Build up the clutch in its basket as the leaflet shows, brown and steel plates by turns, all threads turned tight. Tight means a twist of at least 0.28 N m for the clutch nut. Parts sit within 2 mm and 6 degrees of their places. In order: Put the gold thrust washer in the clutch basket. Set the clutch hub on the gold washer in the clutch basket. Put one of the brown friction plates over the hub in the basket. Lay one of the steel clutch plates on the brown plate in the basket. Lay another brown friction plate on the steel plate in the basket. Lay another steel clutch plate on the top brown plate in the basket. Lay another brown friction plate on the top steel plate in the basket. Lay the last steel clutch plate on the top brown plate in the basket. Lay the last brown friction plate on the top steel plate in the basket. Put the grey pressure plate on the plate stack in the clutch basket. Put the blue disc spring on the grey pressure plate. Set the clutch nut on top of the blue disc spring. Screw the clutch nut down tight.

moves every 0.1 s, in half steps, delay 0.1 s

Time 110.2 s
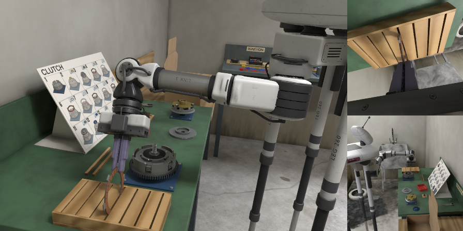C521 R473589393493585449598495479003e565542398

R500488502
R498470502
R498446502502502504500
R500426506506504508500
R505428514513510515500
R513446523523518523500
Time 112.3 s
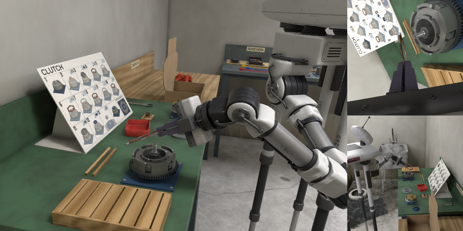C521 R495577422424546546537589472002e615602404

R523534523526522528500
R517534517521516519500
R510538509511508511500
R504532502
R500518500
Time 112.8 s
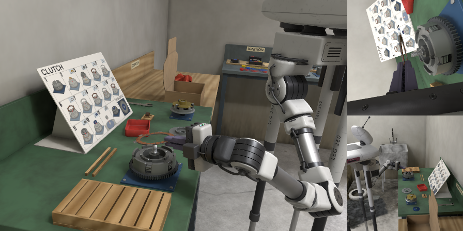C521 R500584427426519564514598487002e615623421

hold
hold
hold
R498512500500502500500
R496524500502502498500
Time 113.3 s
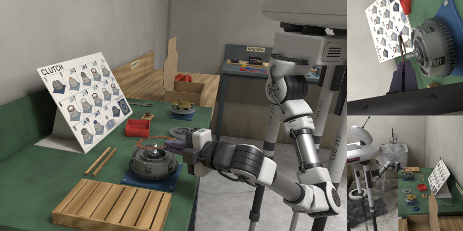C521 R500588427426518565514598488002e615624422

R496528500502502498500
R498526500
R500522500
R502520500
R500512500
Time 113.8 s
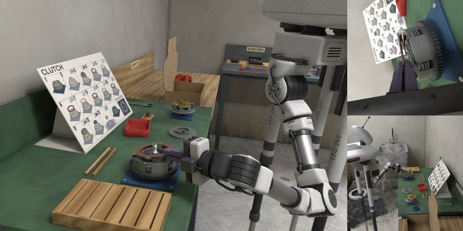C521 R499594427427518566514598489002e614626425

hold
hold
hold
R502500500500500500510
R502500500500500500507
R500500500
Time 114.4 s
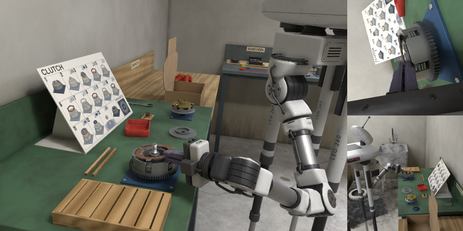C521 R500595427427519566514598488002e614627426

hold
hold
hold
R502500498
R506498494
R515496487
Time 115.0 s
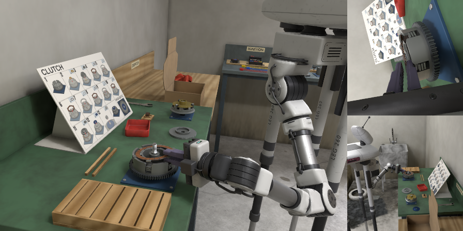C521 R500595427427518566514598488009e614627426

R519496483
R521496481
R519496483
R517494485
hold
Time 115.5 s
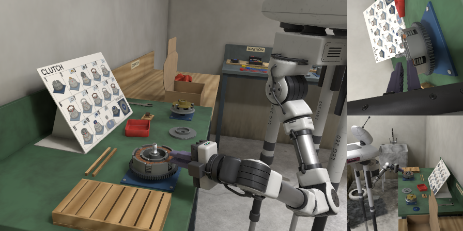C521 R504594423427518566514598488009e616626426

hold
R500502500
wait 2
R500498500494498498503
R500496498486494493512
R500494496477490487500
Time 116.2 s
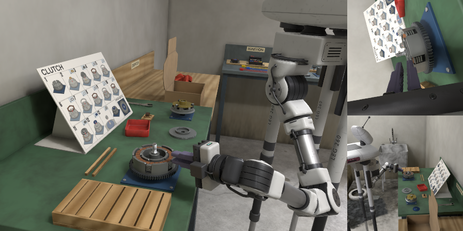C521 R505594422427519566515598488009e617626425

R500492494469486480522
R500488492463484476500
R501486490459482474519
R501486490457482473500
R503488490457482475510
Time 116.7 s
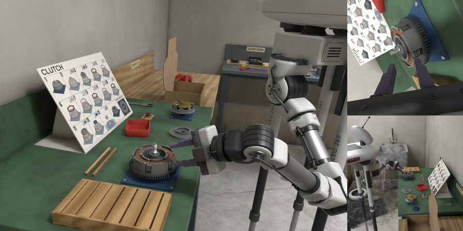C521 R505592420426548547533587464042e622614415

R503486488457482475500
R505486488457482473511
R505484488459482474500
R505484486459482474509
R505482486457482473500
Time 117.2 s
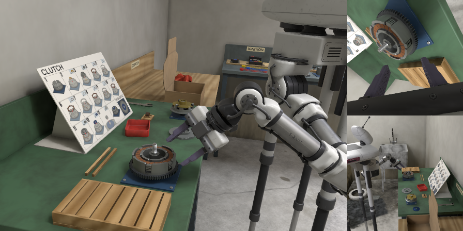C521 R506588417435575512557559444063e622592401

R507484484457482473504
R509488480457482473500
R511492477459482474500
R511494475461484476500
R511498477465486480500e464420492
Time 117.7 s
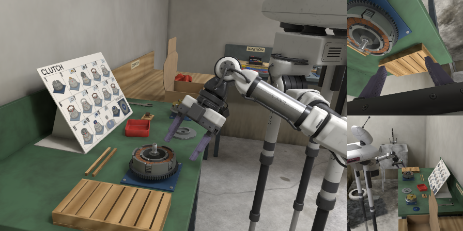C521 R508584412454585473576522439076e613566392

R509498480473488484500e476424497
R507498488483492489500e486440499
R502500494e494464502
Re502488500
R500500498500500500500
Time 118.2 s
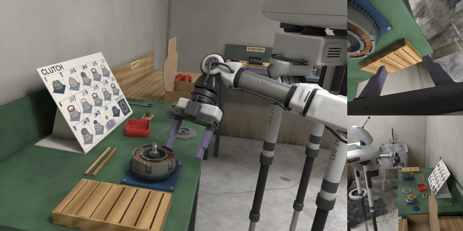C521 R510584408467582452583500444076e607550391

hold
hold
B499499499
B496494496
B492487491
B487480485
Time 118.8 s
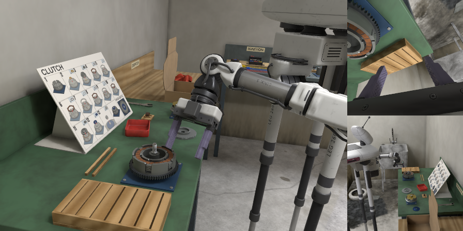C521 R510584409467582453582500443076e607550392

B482474480
B478469477
B475464474
B473460471
B471458468
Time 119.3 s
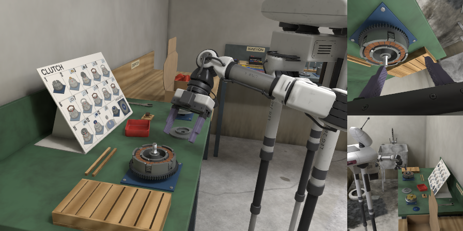C521 R507584435464582455578500438076e604550411

B470457468
B470458468
B471458469
B472461470
R500500500 B474464473
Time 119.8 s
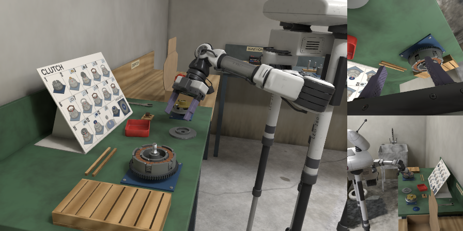C521 R507584477459582459571500429076e600550442

B478468476
B482473480
B486479484
B490486490
B495493495
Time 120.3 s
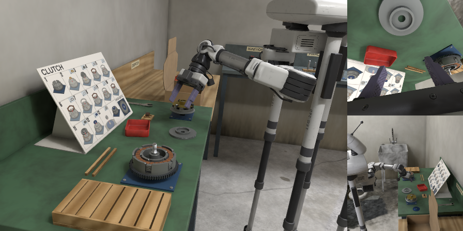C521 R510584508456582462565500424076e600550465

hold
hold
hold
hold
R513508489502500498503
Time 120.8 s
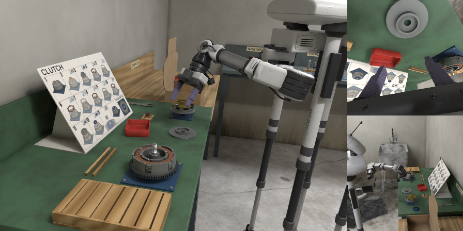C521 R511584510456582463564500423076e600550467

R525524479502502496506
R525558477504502494500
R517588487504504494500
R506588494504502494500
R504564498e510536499
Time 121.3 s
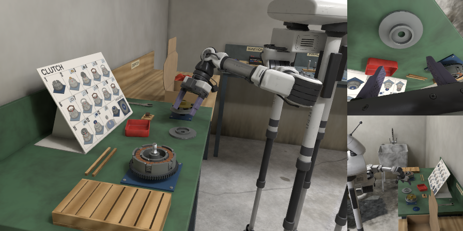C521 R515594507458584466563500423082e607555466

R502530500
hold
R500500500
hold
hold
hold
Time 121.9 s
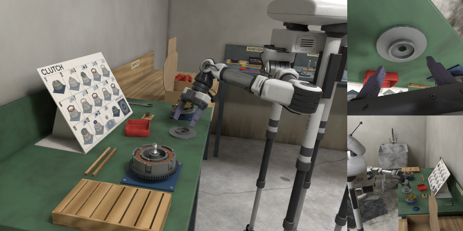C521 R515603507459585467563500422082e608560466

R498518500
R496536498500500500494
R496544498
R498538498
R500524500
hold
